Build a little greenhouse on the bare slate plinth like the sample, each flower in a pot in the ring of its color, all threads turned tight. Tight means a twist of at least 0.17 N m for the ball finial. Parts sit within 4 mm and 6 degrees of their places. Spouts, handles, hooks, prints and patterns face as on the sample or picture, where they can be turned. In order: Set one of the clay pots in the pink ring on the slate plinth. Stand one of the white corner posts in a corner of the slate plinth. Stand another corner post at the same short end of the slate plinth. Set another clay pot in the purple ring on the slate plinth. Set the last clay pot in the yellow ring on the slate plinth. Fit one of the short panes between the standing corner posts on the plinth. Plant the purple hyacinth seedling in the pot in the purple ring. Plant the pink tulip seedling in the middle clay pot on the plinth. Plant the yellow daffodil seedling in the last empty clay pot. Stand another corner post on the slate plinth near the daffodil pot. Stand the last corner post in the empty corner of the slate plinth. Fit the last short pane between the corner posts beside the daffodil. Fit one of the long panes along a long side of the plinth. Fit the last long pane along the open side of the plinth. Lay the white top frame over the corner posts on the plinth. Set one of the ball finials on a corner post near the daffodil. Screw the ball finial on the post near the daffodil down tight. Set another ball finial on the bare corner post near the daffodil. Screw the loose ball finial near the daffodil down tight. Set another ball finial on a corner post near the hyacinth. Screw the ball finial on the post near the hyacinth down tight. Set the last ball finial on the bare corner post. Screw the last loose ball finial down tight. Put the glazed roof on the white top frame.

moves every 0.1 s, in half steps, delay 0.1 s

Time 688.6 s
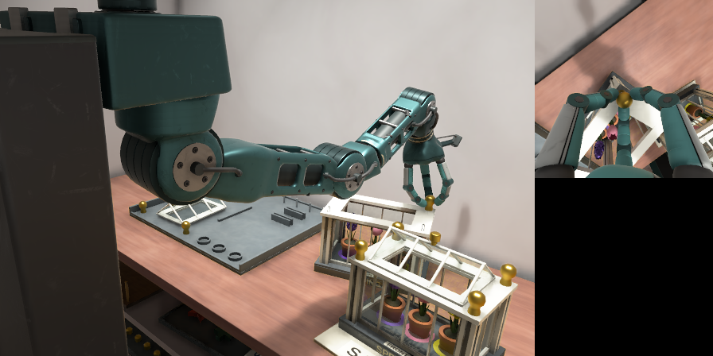C520 R597600489522596483462492408020t500482652i517510652m485509652e532566441

R501498502502540499500t500508497i489493494m510495495
Rt500505498i492495496m506497497
R500500500500502500500
hold
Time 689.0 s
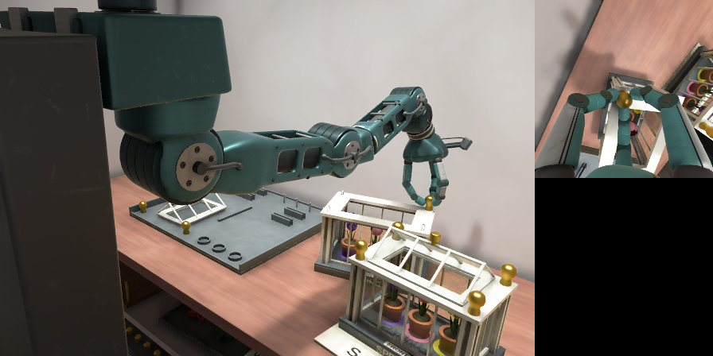C520 R598600489516596477434493425019t500483652i517510652m485509652e530558445

Rm507496497
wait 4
R500502500
hold
hold
R500500500500496500500t500504498i494496497m505497497
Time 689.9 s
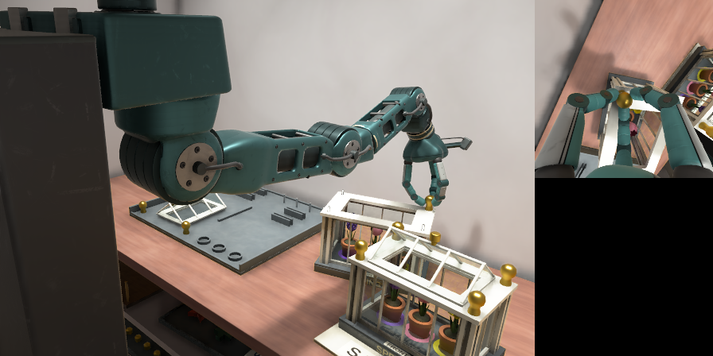C520 R598600489516596477434493425020t500482652i517510652m485509652e530558445

R500500500500488500500t500501499i498499499m502499499
R499502498500474500500t500499500i501500500m499500500
R499500498500460500500t500499500i501501500m499501500
R499500498500448500500t500498500i501501500m498501500
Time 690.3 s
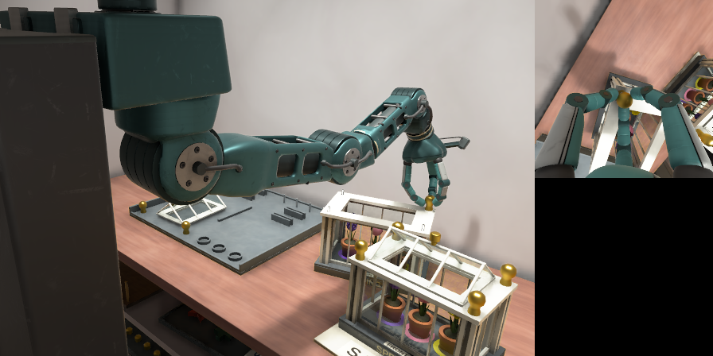C520 R597600489519596479444493417022t500481652i518510653m484509652e531561444

R498500497500436500500t500498500i502501500m498501500
R499500494500414500500t500498500m498501500
R499500494500396500500
R501500495501386502500t500499500m498501500
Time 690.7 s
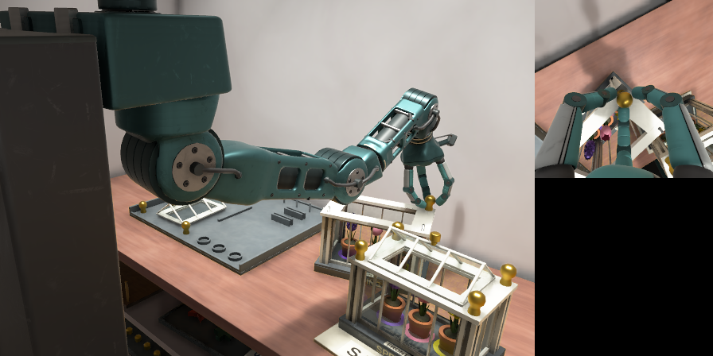C520 R597600489528596491495493400026t500479652i520511653m482510652e533569439

R502498496499390503500t500499500
R502498496501410502500
R501498497501430502500
R501500497500454500500
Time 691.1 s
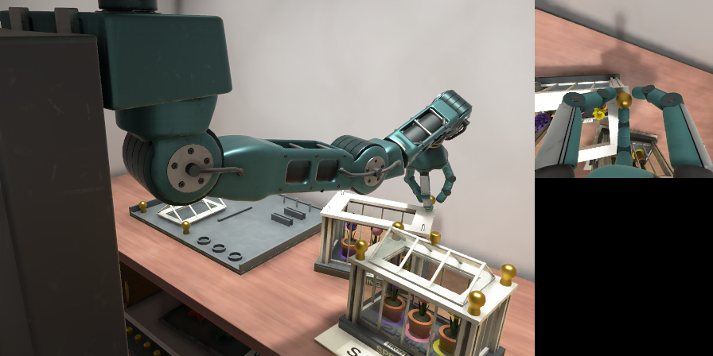C520 R597600489526596512561493421028t500478652i520511653m481511652e539561433

hold
hold
hold
R498500501500504500500t500503500i496498500m503498500
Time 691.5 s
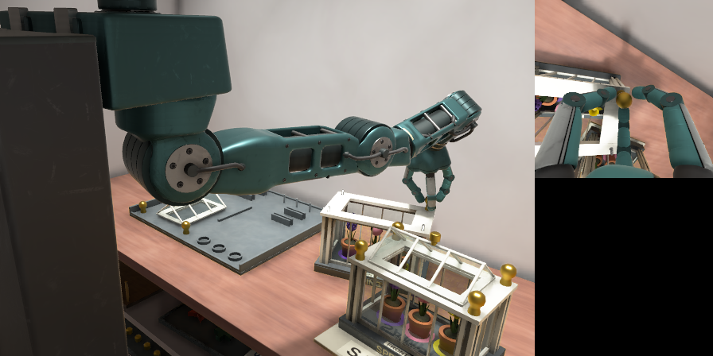C520 R598600488524596515572493431028t500478652i520511653m480511652e541553432

R498500501500506500500t500505500i495497500m504498500
R498500501500510500500m504498500
R500500500500514500500t500505500i499500499m504498500
R500500500500528500500t500501499i497498498m501499499
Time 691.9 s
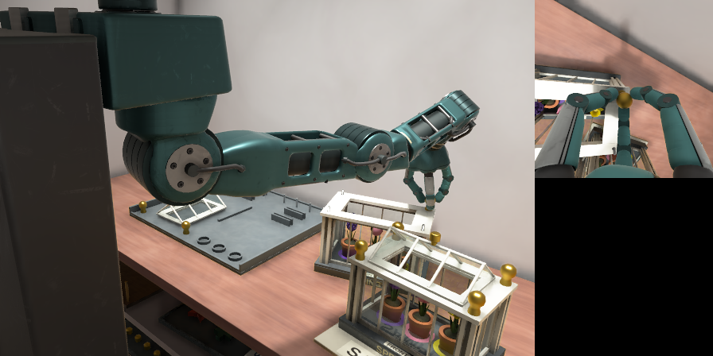C520 R597600489525596514568493427022t500481653i517510653m483510653e541555432

R499500503500542500500t500504498i492495496m505497497
R499500503500554500500t500507496i488493495m509495495
R499500503500566500500t500506497i490494496m507496496
R498500504498584501500m508496496
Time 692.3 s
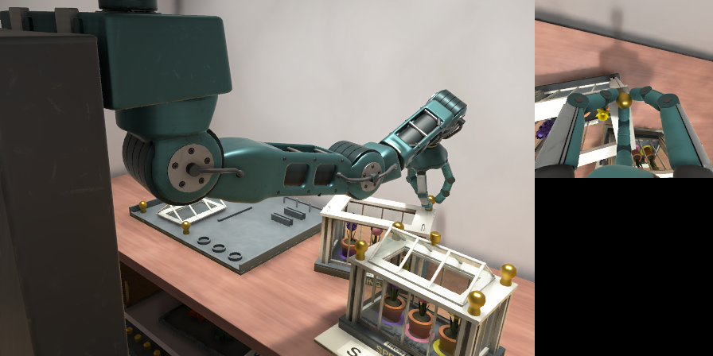C520 R598600489528596505541493409019t500482652i516509652m484509652e538564433

R498500504498600501500i492495496m507496497
R499500505499608498500t500506498
R500500504499610498500t500507497i490494495m508495496
R500500504499594498500t500508497i489494495m509495496
